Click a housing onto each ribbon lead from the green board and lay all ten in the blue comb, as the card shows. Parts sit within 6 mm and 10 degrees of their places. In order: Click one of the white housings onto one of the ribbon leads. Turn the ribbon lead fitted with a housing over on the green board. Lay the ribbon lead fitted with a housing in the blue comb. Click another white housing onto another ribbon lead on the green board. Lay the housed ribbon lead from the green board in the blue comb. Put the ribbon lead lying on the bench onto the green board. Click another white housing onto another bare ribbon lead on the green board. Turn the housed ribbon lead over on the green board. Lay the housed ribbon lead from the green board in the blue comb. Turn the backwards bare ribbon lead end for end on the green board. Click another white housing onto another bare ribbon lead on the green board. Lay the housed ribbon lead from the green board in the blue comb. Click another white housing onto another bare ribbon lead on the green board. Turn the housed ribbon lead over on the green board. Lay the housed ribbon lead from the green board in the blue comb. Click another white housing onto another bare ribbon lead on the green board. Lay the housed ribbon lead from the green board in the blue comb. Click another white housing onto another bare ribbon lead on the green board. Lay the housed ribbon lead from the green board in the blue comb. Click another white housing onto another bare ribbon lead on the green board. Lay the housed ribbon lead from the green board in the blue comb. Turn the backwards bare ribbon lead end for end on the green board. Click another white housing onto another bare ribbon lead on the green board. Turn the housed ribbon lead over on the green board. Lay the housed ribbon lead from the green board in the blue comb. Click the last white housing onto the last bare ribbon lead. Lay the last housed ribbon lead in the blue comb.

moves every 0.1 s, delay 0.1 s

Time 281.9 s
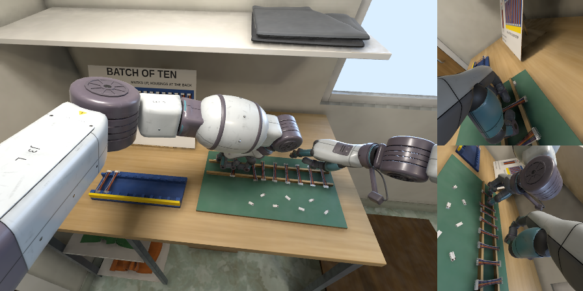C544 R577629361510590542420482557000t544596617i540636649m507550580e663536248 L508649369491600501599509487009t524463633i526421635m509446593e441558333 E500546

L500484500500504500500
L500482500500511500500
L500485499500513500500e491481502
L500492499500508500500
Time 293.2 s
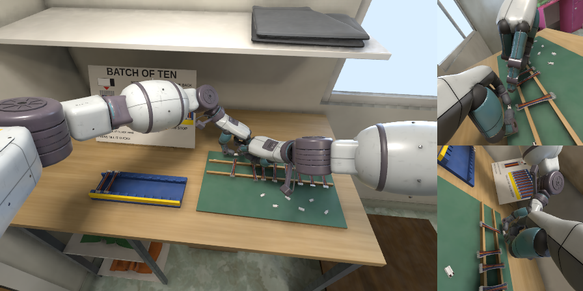C544 R532634369513590542424482562000t544596617i540636649m507550580e643549286 L512649385505599486400506504004t524461634i527429636m509444579e406564326 E500546

R492527494 L500502499497499505500
R495522496 L500503499497499506500
R497515498 L499501499497499506500
R499511499 L499501498497499505500
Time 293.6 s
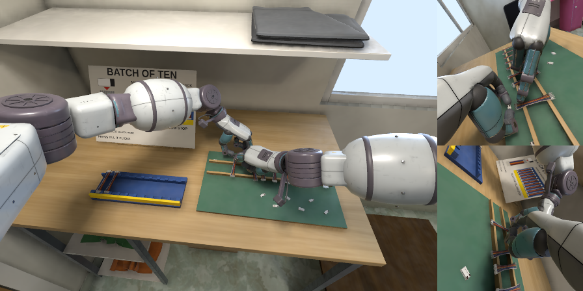C544 R530645367514590542423483562000t544596617i540636649m507550580e641556288 L512650385498598482400498503004t524461634i527429636m509444579e410562327 E500546

R500507499 L499502498498499503500
R500506500 L500501500499500502500
R500507500 L500500501
R501508500i502498501
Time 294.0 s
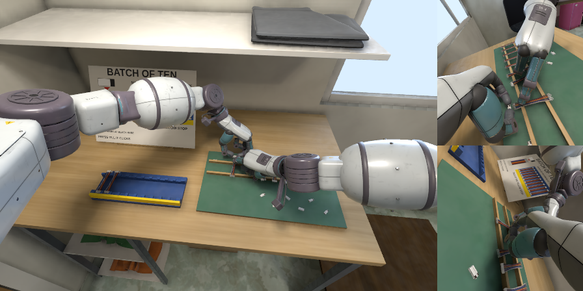C544 R529647367513590543423482562000t544596617i539638649m507550580e641558288 L512651384494598479400494502004t524461634i527429636m509444579e412561328 E500546

R501509500
R501510500i503495502
R501511500
R501512500i504493503
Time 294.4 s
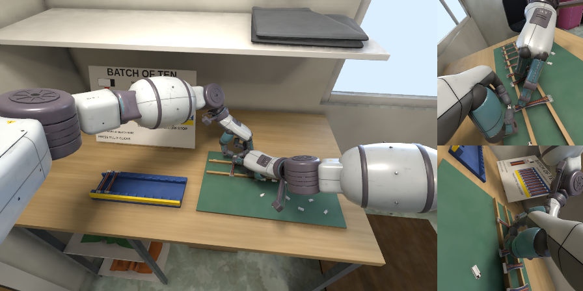C544 R529648367511589544424479561000t544596617i538641648m507550580e641560287 L511651385494598479400494502004t524461634i527429636m509444579e411562328 E500546

R501513500i504492503e495498508
R501514500i505490504
Ri505489504
Ri506488505
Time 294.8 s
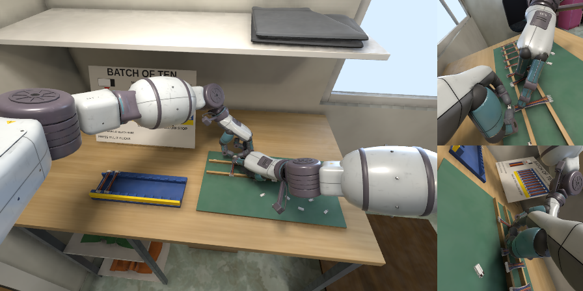C544 R529649367509589545424477561000t544596617i538642647m507550580e642560286 L511650385494598479400494502004t524461634i527429636m509444579e411561329 E500546

Ri506487505
Ri506485505
Ri507485505
Ri507484505
Ri507483506 L500501502
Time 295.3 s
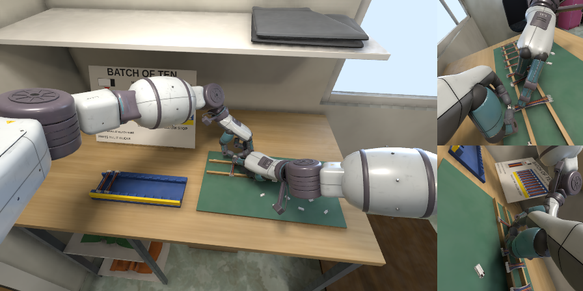C544 R529649367509589545424476561000t544596617i539641648m507550580e642561286 L511650385494598479400494502004t524461634i527429636m509444579e411561328 E500546

Ri507482506 L500501503
Ri506481506
Ri506481506
Ri506480506
Ri506479506
Ri506479506 L499501501
R500514500i506478506 L497501499499499500500
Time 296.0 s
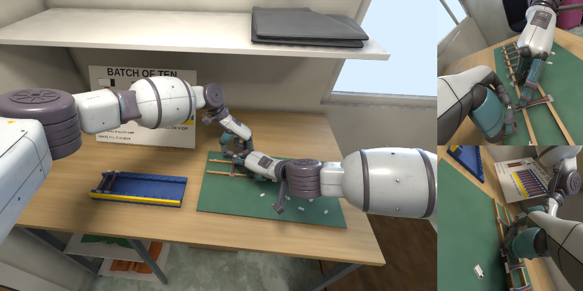C544 R529649368509589546425476561000t544596617i540640648m507550580e642561286 L511650385494598479400494502004t524461634i527429636m509444579e411561328 E500546

R500514501i505478506 L497501499
R500514501i505477506 L498501499500499499500
R500514501 L500502500
R499514501i505478506
